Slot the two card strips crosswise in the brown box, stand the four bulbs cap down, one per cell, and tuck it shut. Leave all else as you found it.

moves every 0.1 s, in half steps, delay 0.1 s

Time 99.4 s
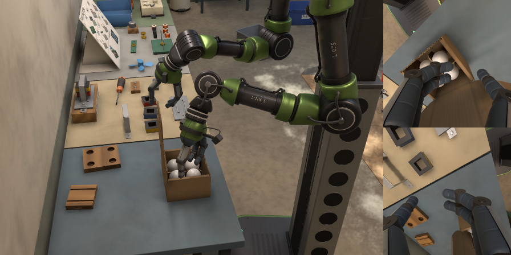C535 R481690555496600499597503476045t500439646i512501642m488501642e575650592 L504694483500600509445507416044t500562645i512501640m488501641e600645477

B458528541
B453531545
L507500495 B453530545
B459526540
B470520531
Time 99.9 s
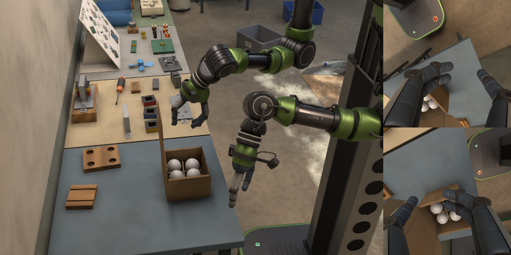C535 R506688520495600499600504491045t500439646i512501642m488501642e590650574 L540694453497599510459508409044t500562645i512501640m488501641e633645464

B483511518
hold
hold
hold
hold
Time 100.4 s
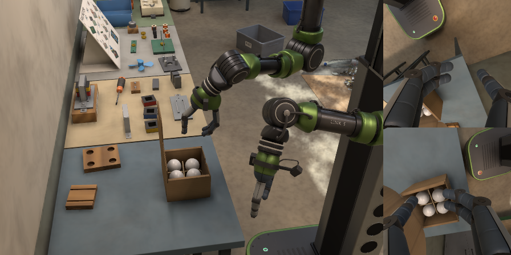C535 R508689517496600499600504494045t500439646i512501642m488501642e593650571 L544694450498600509462507408044t500562645i512501640m488501641e638646462

hold
hold
hold
hold
hold
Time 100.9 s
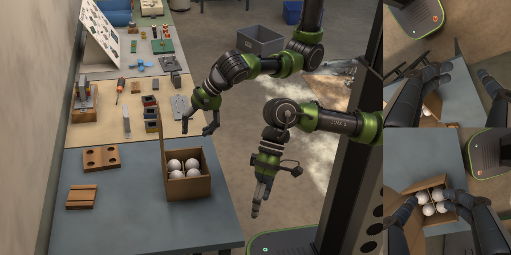C535 R510689516496600499600504495045t500439646i512501642m488501642e593650571 L545694450498600509462507408044t500562645i512501640m488501641e639645462

hold
hold
hold
hold
R494492503t500506500i500523505m500523505 L488494504500506502500t500491500i500475506m500475506
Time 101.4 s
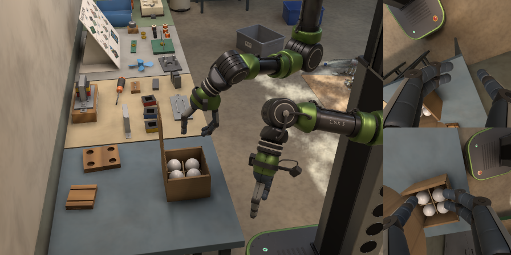C535 R509689516496600499600504495045t500439646i512501642m488501642e593650571 L545694450498600509462507408044t500562645i512501640m488501641e639645462

R485486507498498498500t500510500 L469488509502512502500t500487500
R467474509494498499500t500510499 L440476516505524503500t500487500m500480504
R456466513491496497500t500510500 L414468522505534505500t500487500
R446458515489496498500t500511500m500503500 L395460527508542509500t500487500
R440454518489494498500t500512500 L387456530508546509500t500487500
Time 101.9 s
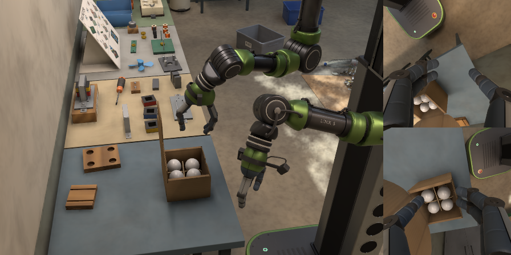C535 R503684517497600495600502496053t500454646i512524647m488523647e590650569 L533690453497599512448509415049t500543645i512477646m488476647e629648462

R440452520490494500500t500511500 L383452531508546511500t500488500
R441450522490492500500t500512500 L383450531506548511500t500488500
R441452522490492500500t500512500 L385450531506548511500t500499500i500501500m500501500
R439454522490492500500t500501500i500499500m500499500 L388450532506548511500t500498499i500503499m500504499
R434460521488492500500t500503499i500497499m500497499 L388450532506548511500t500496500i500499500m500500501
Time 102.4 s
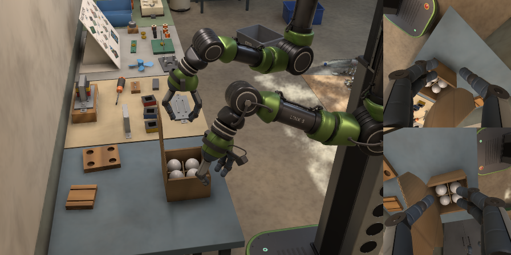C535 R491675521499599488600501501037t500470646i512524647m488524647e582649565 L510681459496598518423508437037t500531645i512478646m488477646e609650462

R432466519488492498500i500499500m500499500 L390454534506548513500t500496500m500499500
R430476515486490498500t500507498i500498499m500498499 L392458534506548513500t500496501
R431486513485490496500t500509498i500496499m500496499 L398462533506546513500t500499500i500501500m500501499
R441494510485486496500t500510498i500494498m500494498 L414470530506546509500t500496499i500504499m500504499
R454500505487484496500t500498501i500502500m500502500 L429478526506544509500t500499500i500501500m500501500
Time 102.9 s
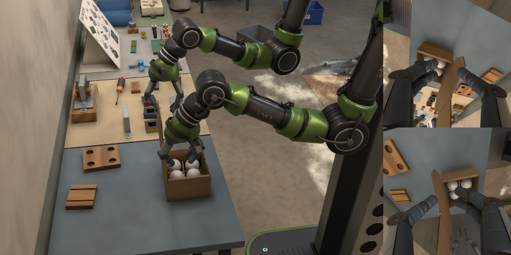C535 R477671524502598479600499508024t500478643i512519645m488519645e570647563 L489673465495597523406504465031t500526645i512478646m488478646e590647461

R472502503489484498500t500497502i500505501m500505501 L453486520505538505500i500498501m500498501
R486502500493486497500 L474492512503528504500
Rm500503501 L489496506502518502500
hold
hold
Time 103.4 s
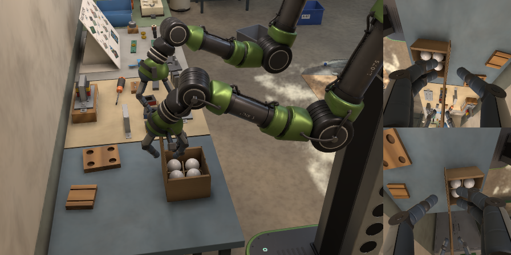C535 R474672524506597475599498516032t500475645i512524646m488524646e566646563 L483672468498597526401502483032t500526645i512476647m488476647e583646460

hold
hold
R502506500500498502500t500504500i500497500m500496500 L503506504t500496500i500505500m500505500
R504516497t500505500i500496500m500495500 L501516506t500495500m500506500
R505528495t500505500i500496500 L502528510498500502500i500506500m500506500
R505534493t500505500i500496500m500495500 L502534510t500495500i500506500m500506500
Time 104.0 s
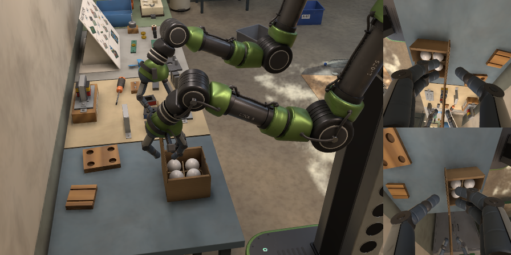C535 R474674523506597475599498517024t500479645i512520646m488520646e567646563 L483674469498597526401502484023t500521645i512481647m488481647e584646461

R505536491t500505500i500496500m500495500 L502536510t500495500i500506500m500506500
R505536491t500505500i500496500m500495500 L502534510t500495500i500506500m500506500
R503530493t500505500i500496500m500495500 L501530508t500495500i500506499m500506499
R503524493t500505500i500496500m500495500 L501524508t500495500i500506499m500506499
Rt500505500i500496500m500495500 Lt500495500i500505500m500506500
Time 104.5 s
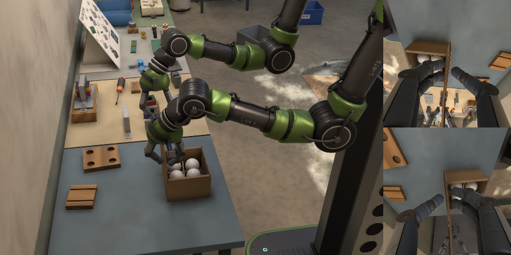C535 R474680522506597475599498517010t500487645i512515646m488513647e569646563 L482680470497597525401501484007t500514645i512489646m488490646e586646461

Rt500505500i500496500m500495500 L503508504t500495500i500504500
Rt500505500i500496500m500495500 Lt500495500i500504500m500505500
Rt500505500i500496500m500495500 Lt500498500i500504500m500501500
R502500502t500499500i500496500m500499500 L502500500t500496498i500504499m500505498
Ri500495500 Lt500490495i500507496m500509496
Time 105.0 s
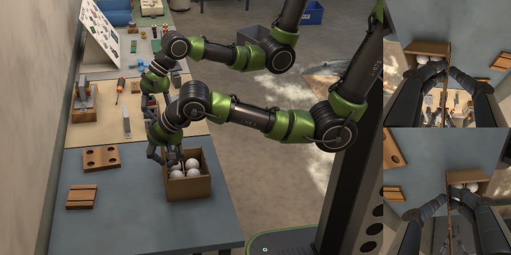C535 R474681522506597475599499517001t500491646i512510647m488508647e569646563 L483681471497597525401501484000t500510646i512493647m488493647e586646461

R504500501500508498500t500505498i500498499m500496498 L504500501502494498500t500486492i500510494m500512494
R508500501500516498500t500512495i500496498m500492497 L509500503502484498500
R514500500501528496500t500517492i500493496m500488495 L513498504501472496500t500487494i500510496m500512495
R520500501501540494500t500516492i500491495m500487494 L519498505501460494500i500510496
R524498500501546492500 L521498507503454493500
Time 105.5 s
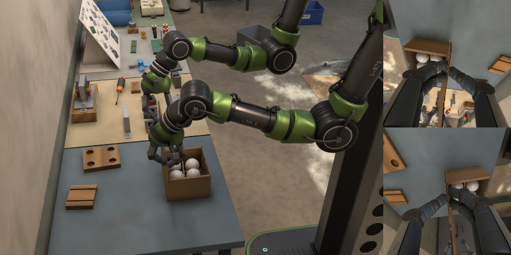C535 R475681522505597474600496505000t500493645i512508646m488508647e570647563 L484681471496597526404504472000t500509644i512494646m488494647e587647462

R524498498499550492500i500491496 L522498509505450491500
R522498496497552492500 L520498511505448493500
R521500494496552490500m500486494 L520500511505448493500
R523500492496552490500 L520500513507448493500
R523500492494552491500 L519500515507448493500
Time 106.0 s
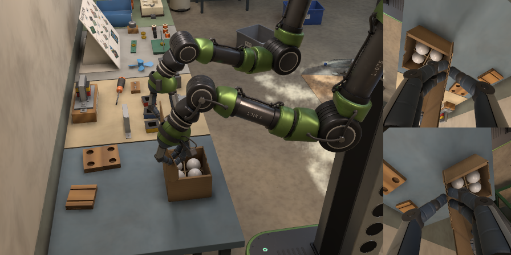C535 R479681521501596472595490471000t500493645i512508646m488508647e573647563 L488681473492596527419509442000t500509645i512495646m488494647e590647463

R523500490494552491500 L519502517509448494500
R522500488493552493500 L517502517509448494500
R520502489493552493500 L515502520510450496500
R520502487491552493500 L515502518512450496500
R518502487491550493500 L513502520512450496500
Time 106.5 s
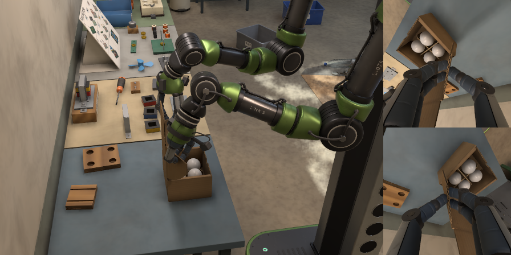C535 R483681520495595468579484441000t500494645i512508646m488508647e575648563 L490681475485595529444516419000t500509645i512495646m488494647e592648464

R518502485489550494500 L513504520513450496500
R517502483489550494500 L511504520514448498500
R516502483487552494500 L511504520514450500500
R516502483487550496500t500513494i500490496 L510504523514450500500m500512494
R516504483486550498500 L512504522514450502500
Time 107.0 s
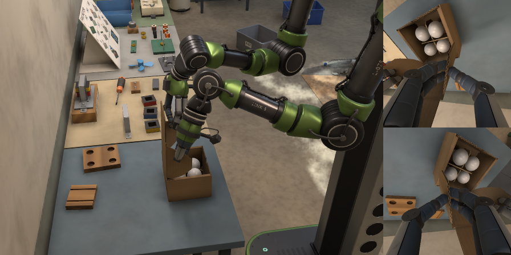C535 R486682517487592464554476419000t500494645i512509646m488508647e577648562 L492682479475592530475524406000t500509644i512494646m488494647e593648465

R519504483484548503500 L512506522515452506500
R521506482481548507500 L516508522514452512500
R524508484480544511500 L518510521515456518500
R526512488481540517500 L522512521514462524500
R529516491482530525500 L527518518509470531500
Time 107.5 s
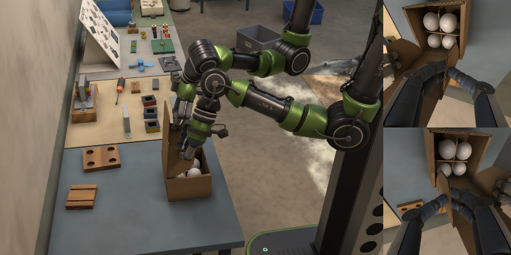C535 R489683514470587460529468410000t500494645i512509646m488508647e583649564 L494683483459586529502532405000t500509644i512494646m488494647e599649464

R534522495485522533500 L531524515504478536500
R536528500488512540500 L534530513499488543500
R537532504489504546500 L538534510496496547500t500488495m500514493
R537536506492498550500 L538538508494502550500
R535538506492496552500 L537540506492506550500
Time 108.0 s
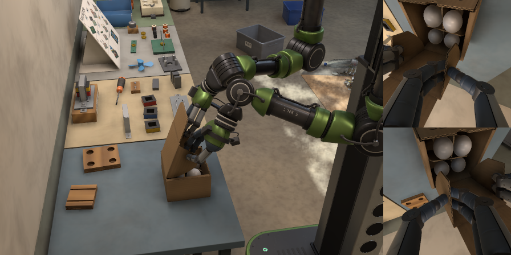C535 R495688514445572457529468410000t500494645i512509646m488508647e598649575 L500688485434572523502532405000t500508644i512494646m488494647e617649459

R534540507494494552500 L535542504490506550500
R532544507494492552500 L533546505488508551500
R529546505496492551500 L529548505486508551500
R527548506496492551500t500512495i500488495m500485493 L527550504486508551500
R523546504498494551500 L523548504486506549500
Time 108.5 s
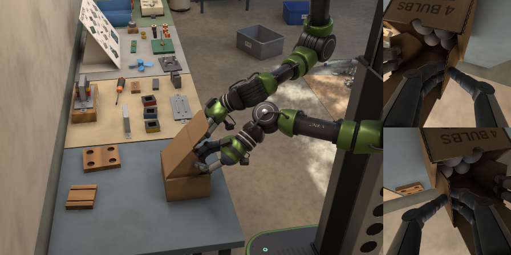C535 R500696516426548453542478412000t500494645i512509646m488508647e608647586 L505695485415548520489522403000t500508644i512494646m488493647e630647452

R519544503498494547500 L519546503487506545500
R514532500498496537500 L515536504491506534500
L509522503495504521500
R502500498503498504500 L502502502498502502500
R498484500504498487500 L498486500500502486500
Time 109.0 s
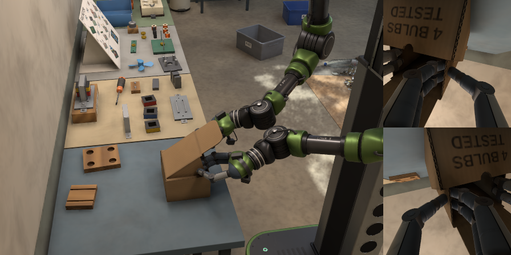C535 R502701516418531451548487413000t500494645i512509647m488508647e607647588 L507701485407530520483513402000t500508644i512494646m488494647e630647450

R494476501507498479500 L496478499500502478500
R494474501506498477500 L496476499500502476500
R496480499 L496482501501502482500
R500488498502500489500
hold
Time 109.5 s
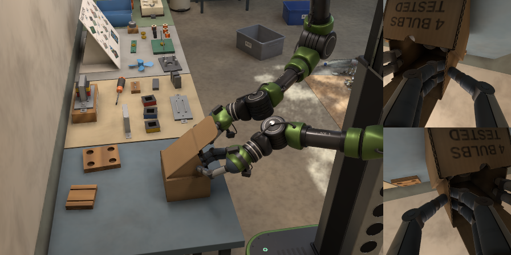C535 R501698516423542452547485413000t500493645i512509647m488508647e609647588 L507698485412542521484516403000t500508644i512494646m488494647e631647451

Lt500489496i500512495
hold
hold
R496488499500500490500t500509496i500491495m500489495 L496490499502500489500t500491497i500509496m500511495
R492480499503500481500t500503499i500497499m500496499 L494480499503500481500t500497499i500503499m500504499
R491476497503498479500t500499500i500501500m500501500 L492478499505500479500t500501500i500499500m500499500
